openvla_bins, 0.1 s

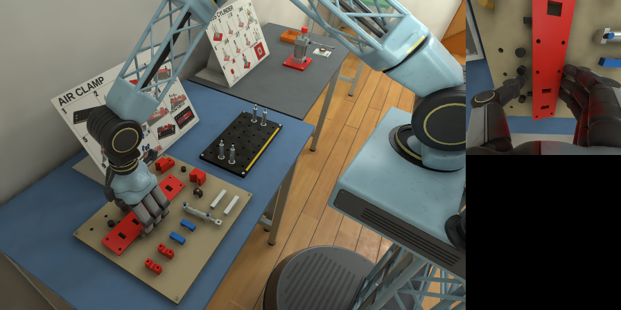R -248 152 787, -5 73 68, 87 37 -33, 69, tips 0 -47 176, 30 45 178, 0 45 178, -30 44 178. Camera 1547, 5 -73 -68

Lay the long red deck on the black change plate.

127 127 128 128 128 128 115 128 128 128 128 128 128 128 128 128 128 128 128
